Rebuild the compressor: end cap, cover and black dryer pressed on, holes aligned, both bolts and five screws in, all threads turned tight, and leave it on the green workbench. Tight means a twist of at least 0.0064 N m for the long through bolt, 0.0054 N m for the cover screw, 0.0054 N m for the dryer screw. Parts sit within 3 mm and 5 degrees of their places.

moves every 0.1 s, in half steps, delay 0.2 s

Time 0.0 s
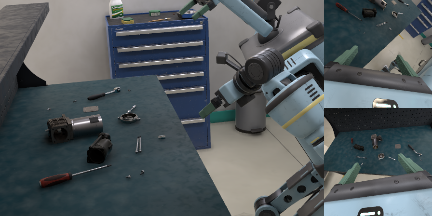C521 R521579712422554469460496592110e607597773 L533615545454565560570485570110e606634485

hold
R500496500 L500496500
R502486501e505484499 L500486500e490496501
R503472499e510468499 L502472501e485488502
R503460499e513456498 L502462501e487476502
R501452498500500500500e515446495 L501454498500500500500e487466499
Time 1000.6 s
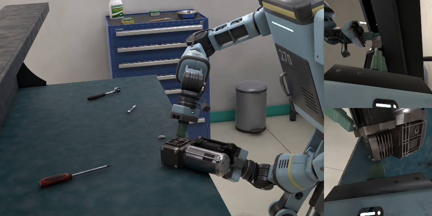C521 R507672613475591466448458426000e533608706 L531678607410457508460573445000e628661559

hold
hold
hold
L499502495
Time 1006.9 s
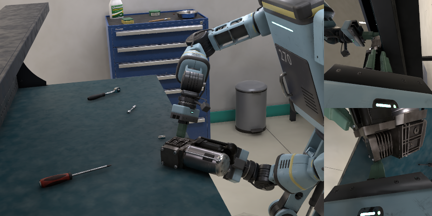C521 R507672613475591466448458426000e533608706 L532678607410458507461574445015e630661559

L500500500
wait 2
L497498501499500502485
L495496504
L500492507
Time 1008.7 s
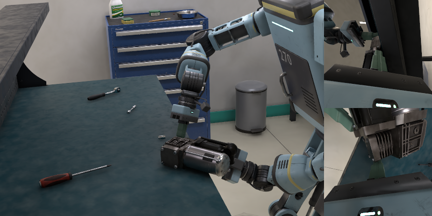C521 R507672613475591466448458426000e533608706 L531678608410457507460573444000e629661560

L497494505
L492502498
R503500499 L491508492
L487512487
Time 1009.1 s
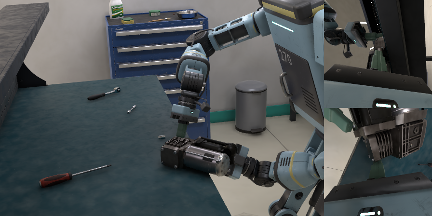C521 R507672613475591466448458426000e533608706 L532676609410457507460573444000e630661560

L487514487
R500500500 L492510490
L499504495e495500492
R501500498 L507492504
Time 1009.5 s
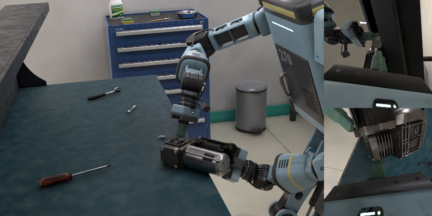C521 R507672613475591466448458426000e533608706 L531679607410457508460573444000e629661560

L510482515
L506486513
L498494503
L493502496
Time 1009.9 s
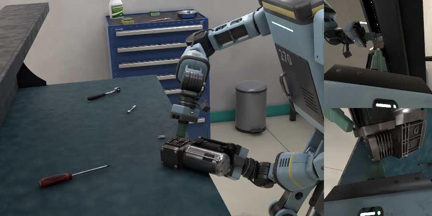C521 R507672613475591466448458426000e533608706 L532676609410457507461573444000e630661560

L491508492
L487514487
R503502499 L488514486
L493508489
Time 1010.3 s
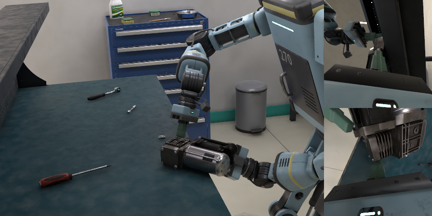C521 R507672613475591466448458426000e533608706 L531677609410457508460573444000e629661559

R502502501 L500504496
L506492506
L510482515
R503500499 L504484512
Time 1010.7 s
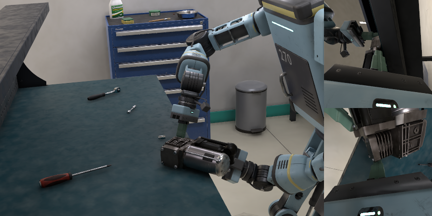C521 R507672613475591466448458426000e534608706 L531678608410457507460573444000e629661559

L498494503
L493502496
R501500498 L491508492
L488512488
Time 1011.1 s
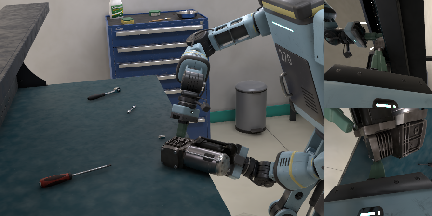C521 R507672613475591466448458426000e534608706 L532676609410457507461573444000e630661560

L488512488
L490508489
hold
hold
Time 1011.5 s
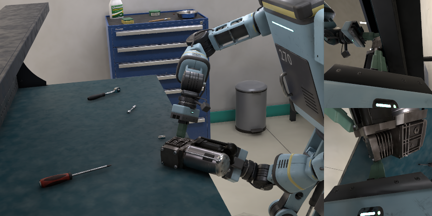C521 R507672613475591466448458426000e534608706 L531678608410457508460573444000e628661559

L497504493
L500506493499498497515
L505500499
L512492507501500498500
hold
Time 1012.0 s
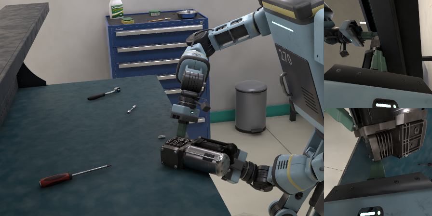C521 R507672613475591466448458426000e534608706 L530679607410457507461573444000e628661559

L503498502
hold
hold
hold
L499500502500500500485
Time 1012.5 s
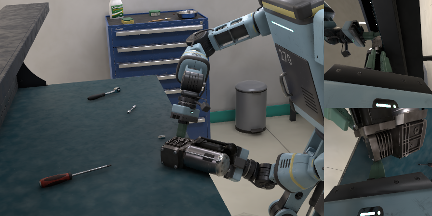C521 R507672613475591466448458426000e534608706 L532678607410458507461573444015e630661559

L500498504501500503500
L500492507
L502488508
L500490504
L496496500
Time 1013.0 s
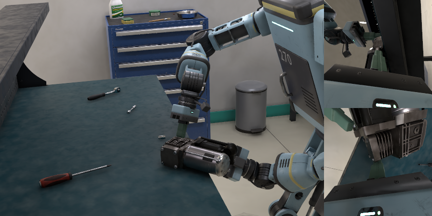C521 R507672613475591466448458426000e534608706 L532677609410457507460573444000e630661560

L493504496
L491510492
L488514488
L489514487
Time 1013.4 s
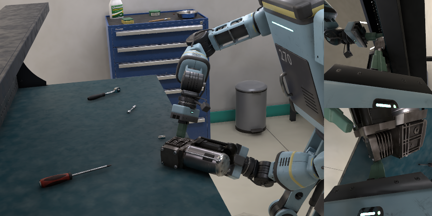C521 R507672613475591466448458426000e534608706 L532677609410457507460573444000e629661560

L494510490
L500504496
L508492507
L512482514
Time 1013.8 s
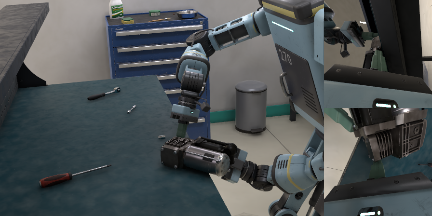C521 R507672613475591466448458426000e534608706 L530679607410456507460573444000e628661560

L507484511
L498492503
L493502496
L491510492
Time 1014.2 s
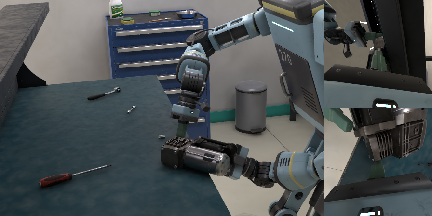C521 R507672613475591466448458426000e534608706 L532676609410457507460573444000e630661560

L488514488
L489512487
L494510490
L500504496
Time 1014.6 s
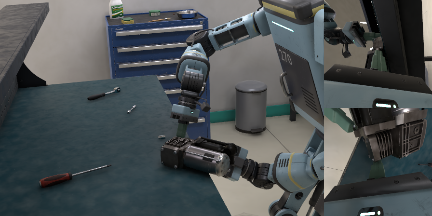C521 R507672613475591466448458426000e534608706 L531678608410456507460573445000e629661560

L509492508
L512482514
L504484512
L498494503
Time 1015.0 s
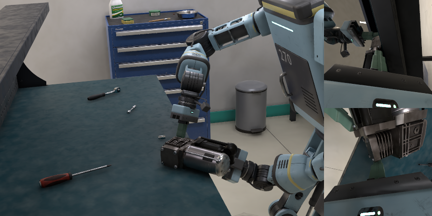C521 R507672613475591466448458426000e534608706 L531678608410457507460573444000e629661560

L493504496
L492510490
L489512487
L489512487
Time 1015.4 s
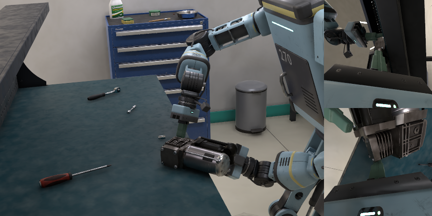C521 R507672613475591466448458426000e534608706 L532676609410457507460573444000e630661560

L494510490
L500506496
L509492508
L511482516
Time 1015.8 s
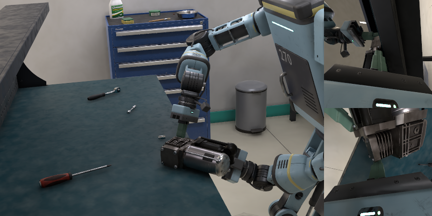C521 R507672613475591466448458426000e534608706 L530679607410457507460573444000e628661560

L504484512
L498492503
L493502496
L492510490
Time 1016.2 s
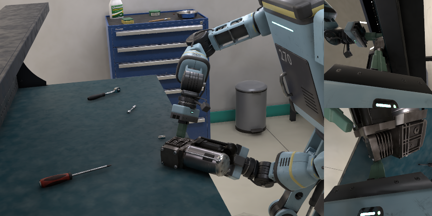C521 R507672613475591466448458426000e533608706 L532676609410457507460573444000e630661560

L489514487
L488514488
L492508490
L494502494
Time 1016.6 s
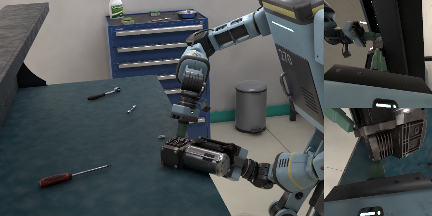C521 R507672613475591466448458426000e534608706 L531678608410456507460573445000e629661560

hold
hold
L499504495501500498500
L503504495499500497515
L507498500
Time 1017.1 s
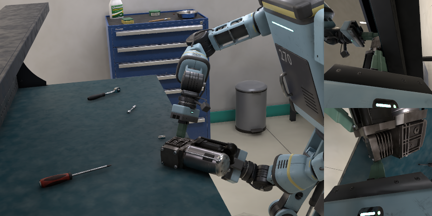C521 R507672613475591466448458426000e534608706 L530679607410457508460573444000e628661560

L510492506
L508494507
hold
hold
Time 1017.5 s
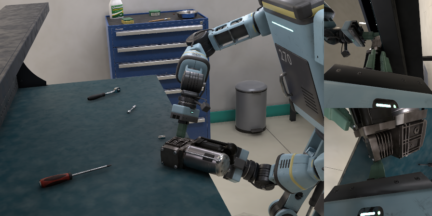C521 R507672613475591466448458426000e533608706 L532678607410458508461573444015e630661559

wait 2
L499498502502500501485
L498496503
L501492505
L503488507
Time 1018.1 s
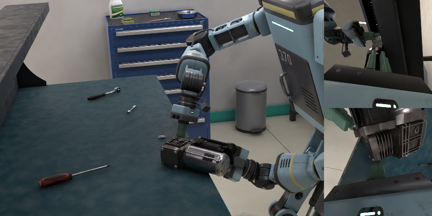C521 R507672613475591466448458426000e534608706 L532678608410457507461573445005e630661560

L499490506
L493494503
L491502495
L489508491
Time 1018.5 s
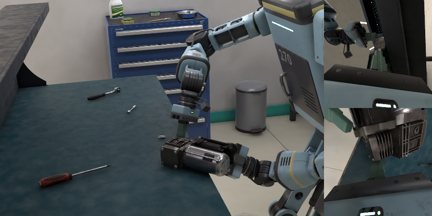C521 R507672613475591466448458426000e534608706 L532676609410457507461574445000e631661560

L487514487
R500500500 L485514486
L488508488
hold
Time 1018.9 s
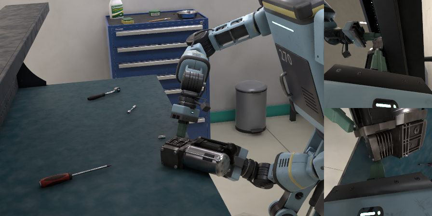C521 R507672613475591466448458426000e534608706 L531678608410457508460573445000e629661560

hold
hold
L498504492
L501506491501498498515
L507502500
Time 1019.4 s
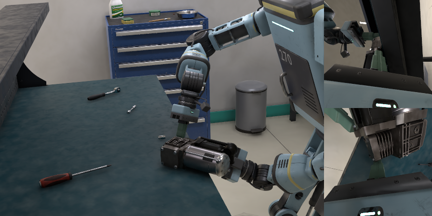C521 R507672613475591466448458426000e534608706 L531678608410457508460573445000e629661560

R501500498 L512494507e509500496
hold
L503498502
hold
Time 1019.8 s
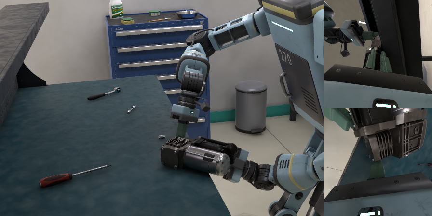C521 R507672613475591466448458426000e533608706 L532678607410457507461574445015e630661559

hold
hold
R494476506 L526512499
R487448511498502499540 L549522496
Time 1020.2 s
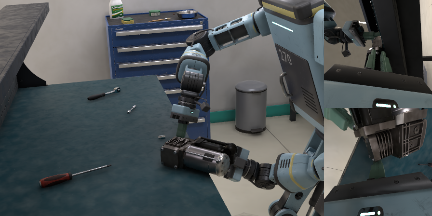C521 R507672613475591466448458426000e533608706 L532678608410457507461574445015e630661559

R488424516497510498500 L537518496
R495418520491524495500
R498434534483548490500
R501460549477570484500e524498554
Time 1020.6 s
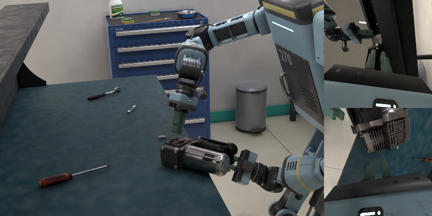C521 R505657616474590464441456432032e533602711 L539681607410457507461574445015e634661558

R501472557474580482500e530506555
R501472557471582483500e532510552
R501474557471584483500e531510549
R501474557471584483500 L500500500
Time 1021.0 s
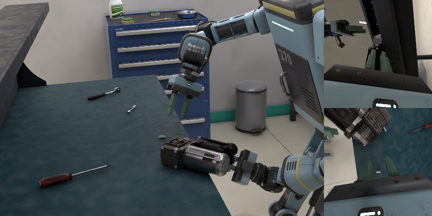C521 R506650628464587465411457485040e539603723 L539681607410457507461574445015e633661558

R502472559471582483500
R504474560472582481500
R502474559472582481500
R502476559472582481500e524494530
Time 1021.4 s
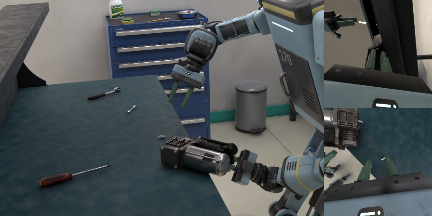C521 R507644640456585470414471542040e545604730 L539681607410457507461574445015e634661558

R504476560472582481500e521490527
R505476554474576485500e519492523
R504486533485548491500
R500496512
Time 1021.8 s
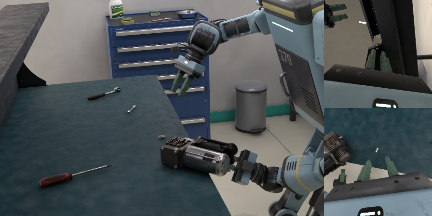C521 R508638654453586482460497592040e552603738 L539681607410457507461574445015e634661558

hold
R500500500500500500500
hold
B499499500
B492495500
B482489500
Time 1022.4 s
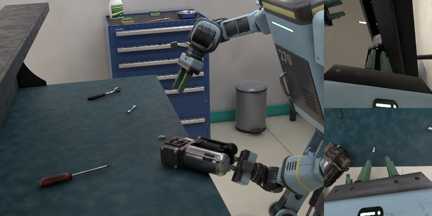C521 R508637656453586483467500594040e552603738 L539681607410457507461574445015e634661558

B477486500
B481489500
hold
hold
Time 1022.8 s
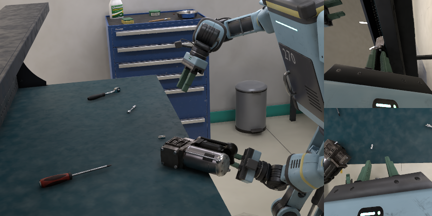C521 R515637662452586483467500594040e560603745 L546681613410457507461573445015e641661565

hold
hold
hold
hold
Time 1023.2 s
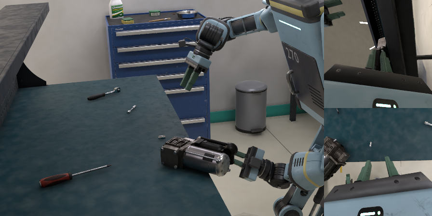C521 R515638661453587483467500594040e560603744 L546681613410458507461574445015e641661565

hold
L520482486518512490505
L543464475535526481500
L556456468542532476500
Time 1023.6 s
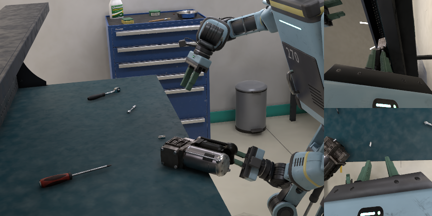C521 R515638662453586483467500594040e560603744 L546681613409458507461575447015e644661562

L560454461551534470500
L563456456559536463500
L556458452564534459500
L547464449565530457500
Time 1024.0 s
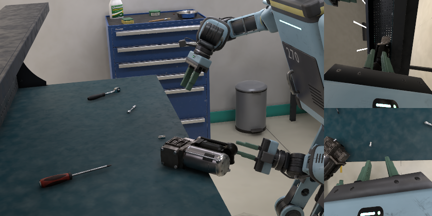C521 R515637662453586483467500594040e560603744 L559671605405476518473595486020e662654540

L532474447564524455500e524440400
L518482443564520452500
L504490439563516449500
L491498437560510447500
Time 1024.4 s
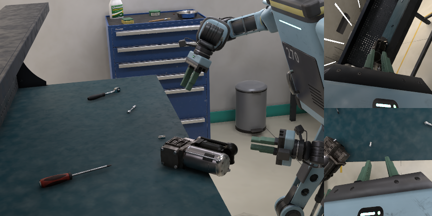C521 R515637662453586483467500594040e560603744 L568664593406499533511593535020e669640518

L477504437557506448500e467446422
L470510438555502447500e443442417
L457520432554498441500e427438419
L449528433552496440500e423440431
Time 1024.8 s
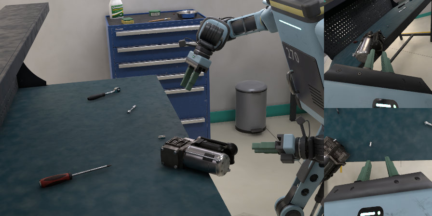C521 R516638662453586483467500594040e560603744 L565665580413520544547557568020e662627500

L444526453541494450500e419460452
L441520479529494464500e419480472
L451514492518496478500e434490486
L474506496509498489500e466494494
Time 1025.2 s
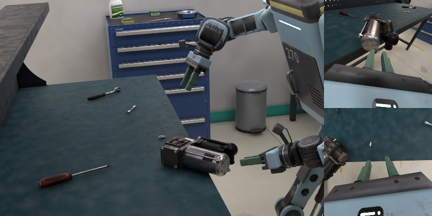C521 R515638662453586483467500594040e560603744 L556669569422537551559513580020e648619490

hold
hold
hold
L494500506
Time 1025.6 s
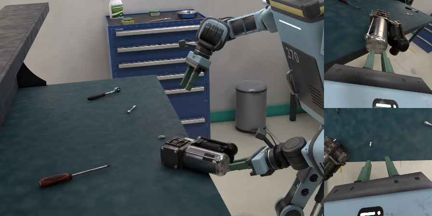C521 R515638662453586483467500594040e560603744 L549671567426541553558499582020e640618489

L487500511497500501500
L483500513
L483500513e472504500
L483500513e469502500
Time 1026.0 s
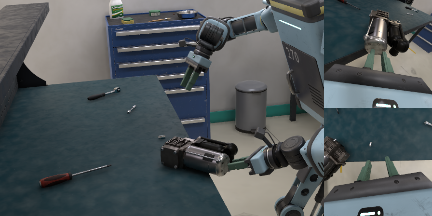C521 R515637662453586483467500594040e560603744 L548671569426541553558500582020e638618489

L475496515e467506504
L465496523e461510507
L456496530501500503500e450512510
L447494534e443514513
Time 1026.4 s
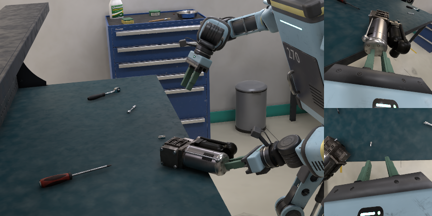C521 R516637661452586483467500594040e560603744 L546672570426542552558500582020e633618489

L446496535e441512513
L452500534e440510515
L455498532e440506515
L454496531e441504516
